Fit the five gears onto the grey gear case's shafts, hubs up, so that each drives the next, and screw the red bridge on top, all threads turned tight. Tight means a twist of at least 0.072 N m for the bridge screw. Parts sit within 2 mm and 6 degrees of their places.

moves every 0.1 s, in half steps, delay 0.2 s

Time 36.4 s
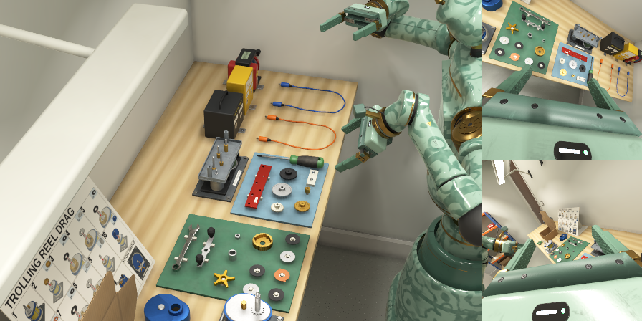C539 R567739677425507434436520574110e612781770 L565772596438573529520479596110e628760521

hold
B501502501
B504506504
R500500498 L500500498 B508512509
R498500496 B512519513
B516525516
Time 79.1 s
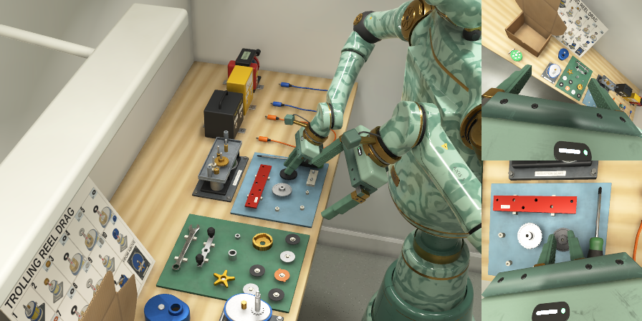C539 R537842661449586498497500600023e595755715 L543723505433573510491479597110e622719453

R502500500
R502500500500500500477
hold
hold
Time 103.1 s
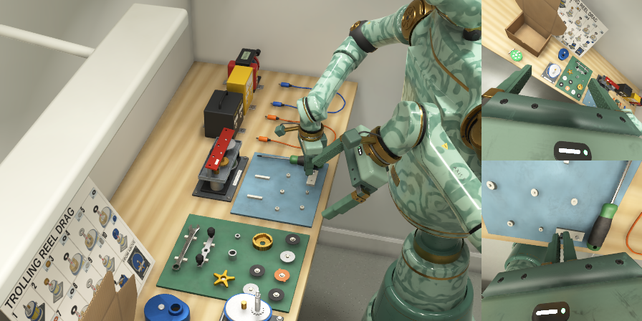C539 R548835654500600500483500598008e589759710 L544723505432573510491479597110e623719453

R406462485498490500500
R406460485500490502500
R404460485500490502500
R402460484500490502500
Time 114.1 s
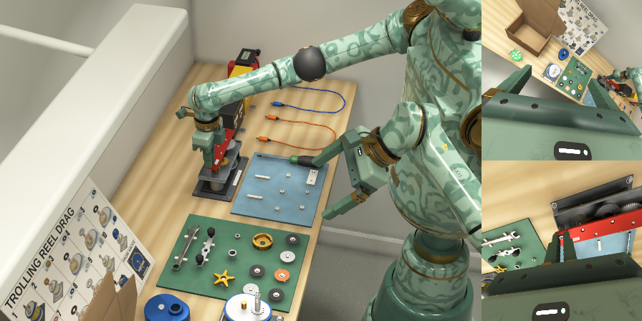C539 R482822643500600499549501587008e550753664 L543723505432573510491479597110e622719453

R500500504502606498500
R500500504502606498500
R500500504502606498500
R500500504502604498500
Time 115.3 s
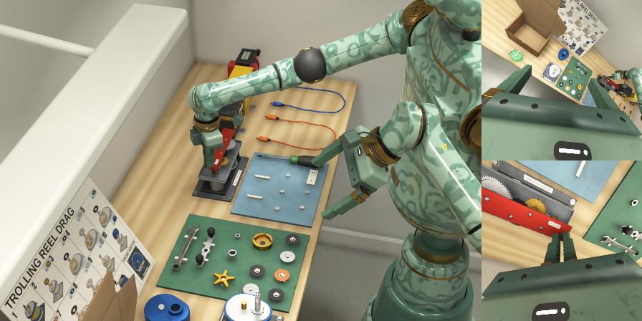C539 R481822643499600500531500405008e550754664 L543723505433573510491479597110e622719453

R504500502500606498500
R504500502500606498500
R504500502502604498500
R502500502502606498500
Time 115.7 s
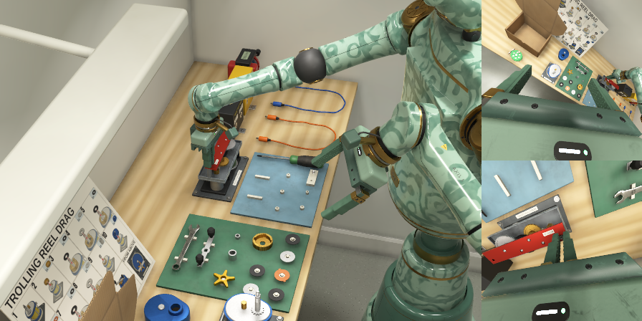C539 R481822643499600500445500417008e550755664 L543723505433573510491479597110e622719453

R502500502500604498500
R502500502500604498500
R502500502502596498500
R502500502502560498500
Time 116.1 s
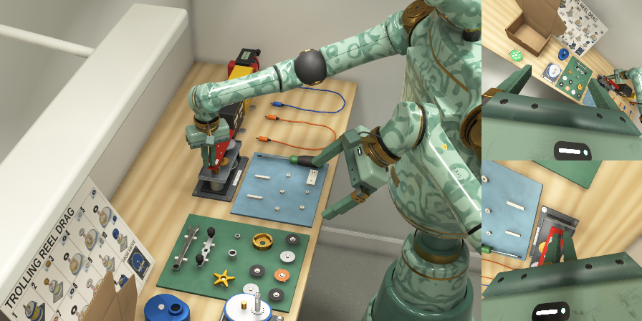C539 R481822643500600500402500482008e551756663 L543723505433573510491479597110e622719453

R502500502500520500500
hold
hold
R502500502500498500510
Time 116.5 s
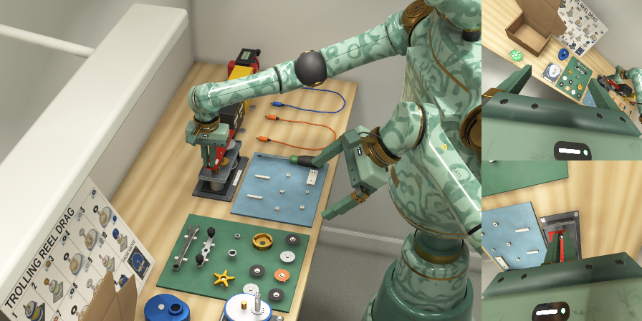C539 R481822643500600500402500519008e551756662 L543723505433573510491479597110e622719453

R502500502500498500506
R500498500
hold
R500498498500492500500
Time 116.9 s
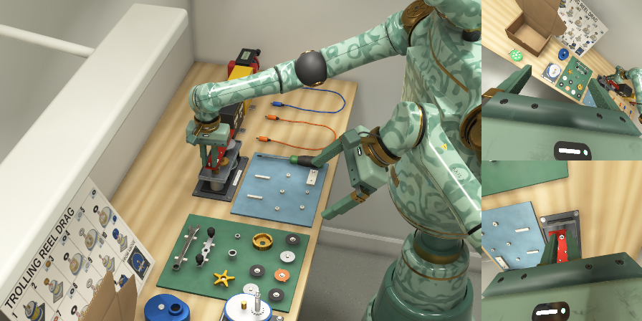C539 R482822644500600500402500519014e551756663 L543723505433573510491479597110e622719453

R500498498500456500500e496492502
R500498500500416502500
R502500502500398502500
R502500502500396500500
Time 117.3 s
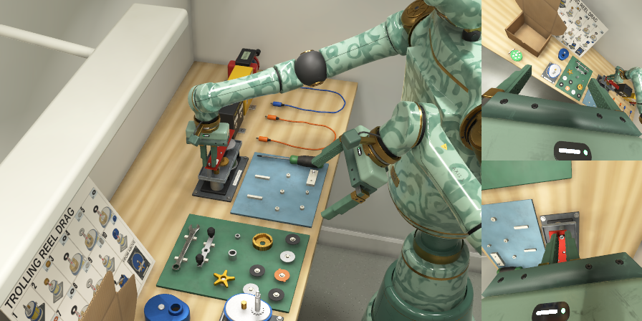C539 R481822643500600500400500495014e550755663 L543723505433573510491479597110e622719453

R500500500500396500500
R500500498498396500500
R502500500498396500500
R502498500500396502500
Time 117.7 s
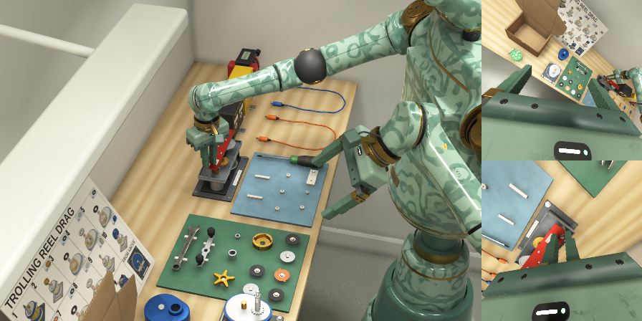C539 R481822644500600500434500425014e550755663 L543723505433573510491479597110e622719453

R500498500500396502500
R500500500500398500500
R500500500500396500500
R500498500498396502500e499492506
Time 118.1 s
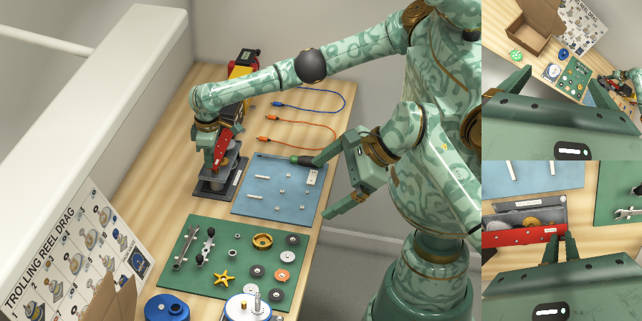C539 R481822644500600500498500400014e550755664 L543723505432573510491479597110e622719453

R500498500498396502500
R502498500500396502500
R502500500500396502500
R500500502500396500500
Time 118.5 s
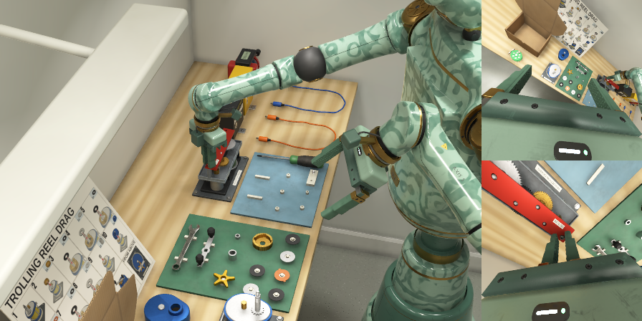C539 R481822643500600500571500429014e550754664 L543723505432573510491479597110e623719453

R500500502500396500500
R500498500500396502500
R500498498498396502500
R502500500498396500500
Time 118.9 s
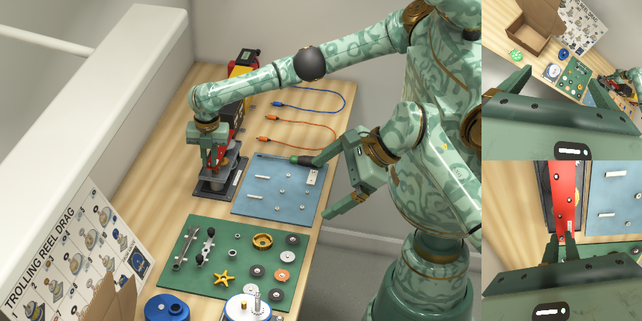C539 R481822644500600500599500512014e550754664 L543723505433573510491479597110e623719453

R500500500500394502500
R500498500500396502500
R502498500500396502500
R502500500498396502500
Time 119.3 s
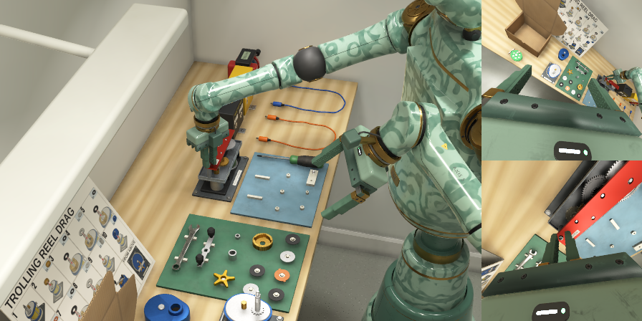C539 R481822643500600500560500580014e550753664 L543723505433573510491479597110e623719453

R500500500498396500500
R500498500500404500500
R500498500500440502500e497494506
R500500502500480500500
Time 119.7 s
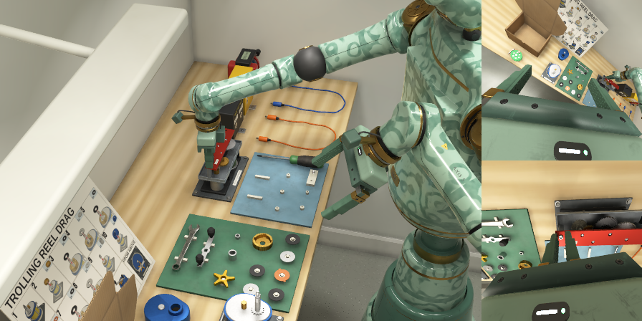C539 R481822643501600500486500599014e550753664 L543723505433573510491479597110e623719453

hold
R500498500500500500486
hold
hold
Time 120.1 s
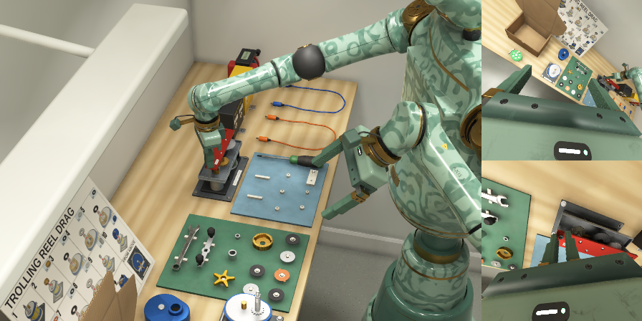C539 R481822644501600500468500595014e549752664 L543723505433573510491479597110e622719453

hold
R500500502500508500500
R500500502500544500500
R500500502502584500500
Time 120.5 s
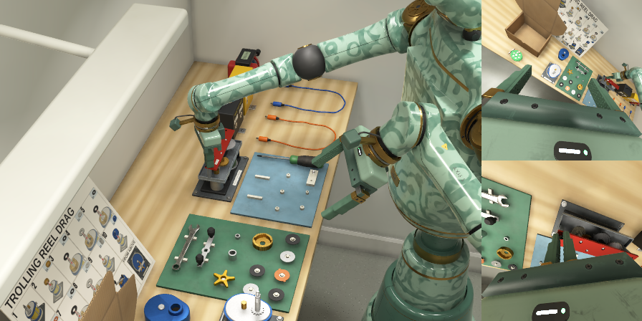C539 R481822643501600500469500595008e549752664 L543723505432573510491479597110e623719453

R500500502502600500500
R500500502500606498500
R500500502500606498500
R500500502502604498500
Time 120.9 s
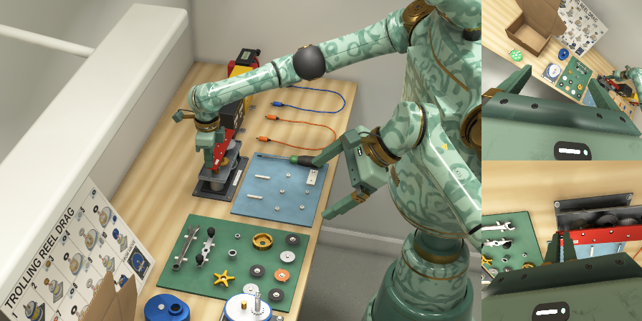C539 R481822643500600500521500598008e549753664 L543723505432573510491479597110e623719453

R500500502502604500500
R500500502502604500500
R502500502502604498500
R502500502502604498500
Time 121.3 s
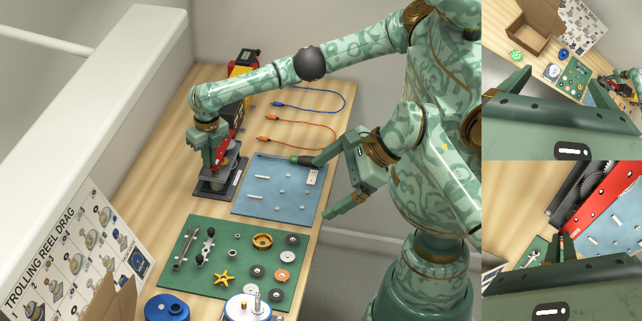C539 R481822643500600499590501544008e550754664 L543723505432573510491479597110e623719453

R502500502500604498500e498498504
R502500502500604498500
R502500504502602498500
R502500502502604498500
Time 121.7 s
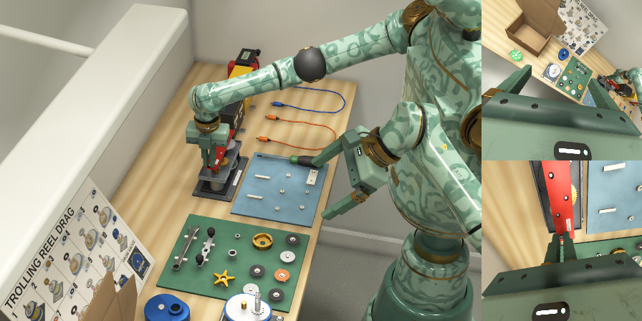C539 R481822643499600500594500465008e550754665 L543723505433573510491479597110e622719453

R502500502500604498500
R502500502500604498500
R502500502500602498500
R502500502500604498500
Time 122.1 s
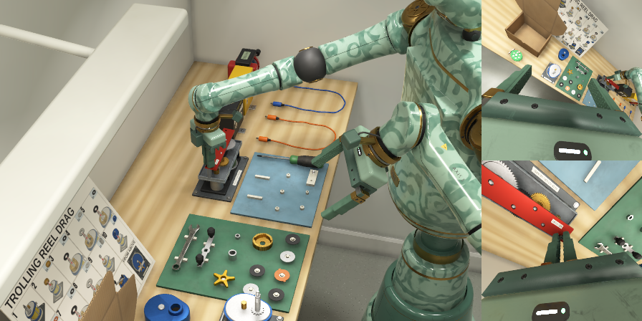C539 R481822643499600500549500413008e550754664 L543723505433573510491479597110e622719453

R502500502500606498500
R502500502502604498500
R502500502502602498500e498496500
R502500502500604498500
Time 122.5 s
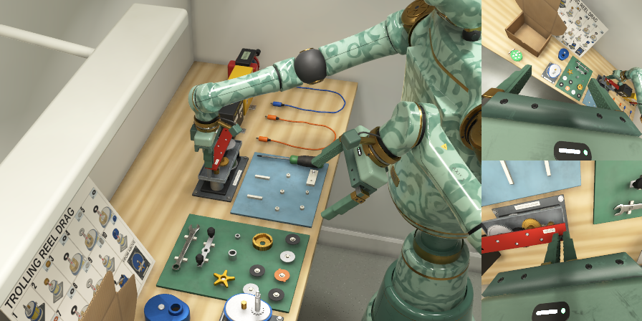C539 R481822643499600500472500404008e550755663 L543723505433573510491479597110e622719453

R502500502500604498500
R502500502502606498500
R502500502502604498500
R502500502502596500500
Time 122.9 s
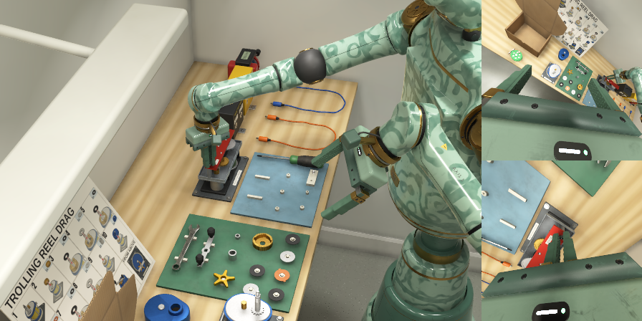C539 R481822643500600500407500463008e550755663 L543723505433573510491479597110e622719453

R502500502500558500500
R502500502500520500500
hold
hold
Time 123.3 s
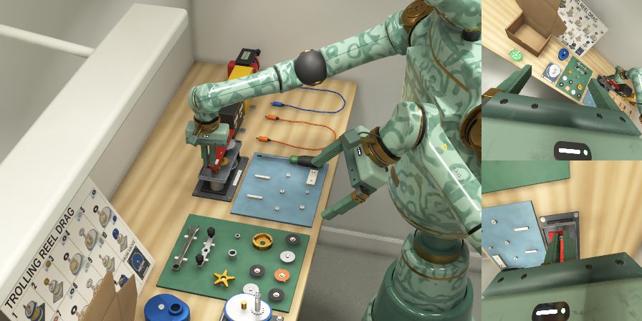C539 R481822643500600500402500518008e551756663 L543723505433573510491479597110e622719453

R502500502500500500510
R502500502500500500506
hold
hold
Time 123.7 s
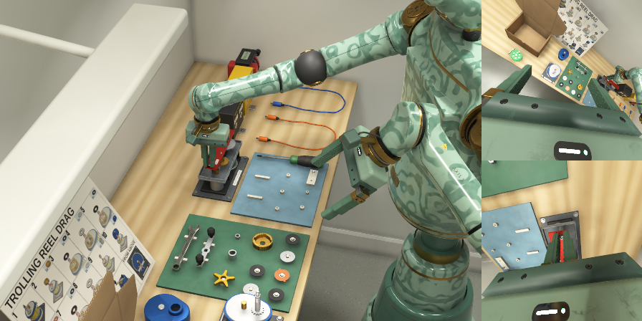C539 R481822643500600500402500519018e551756663 L543723505433573510491479597110e622719453

R500498500500492500500
R500498500500454500500
R500498500500414500500
R500500500500400500500
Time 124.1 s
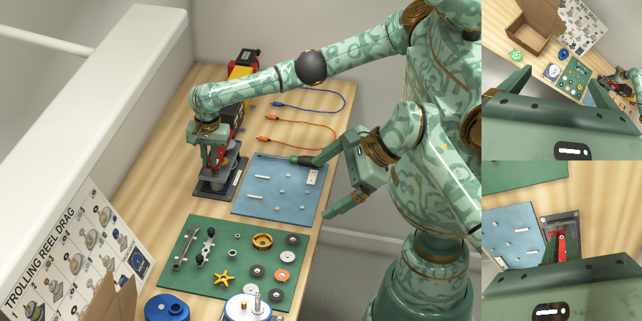C539 R481822644500600500401500512014e551756663 L543723505433573510491479597110e622719453

R500500500500396502500
R502498500498394502500
R502500500498396500500
R500500500500398500500
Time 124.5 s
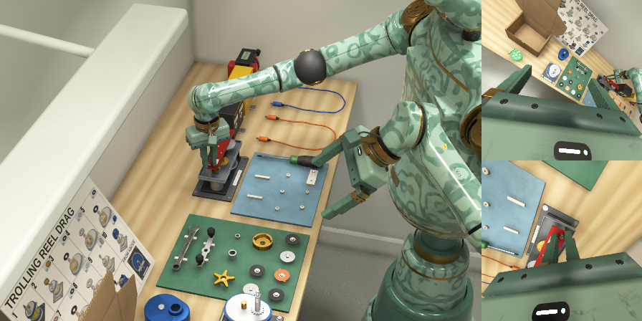C539 R481822644500600501415500447014e550755663 L543723505433573510491479597110e622719453

R500498500500396502500e496492504
R500498500500396502500
R500498500500396502500
R502500500500394500500
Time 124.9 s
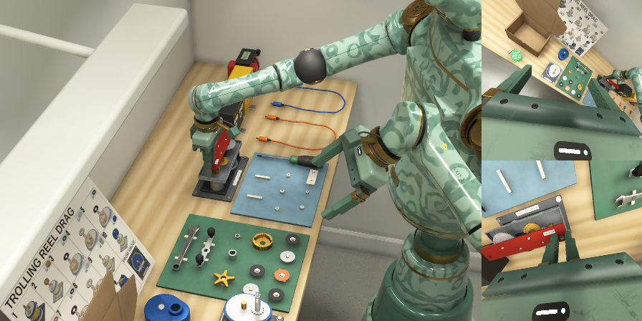C539 R481822644500600500488500401014e550754664 L543723505432573510491479597110e623719453

R502500500500394500500
R500498500498396500500
R500498500498396502500
R500498500500396502500
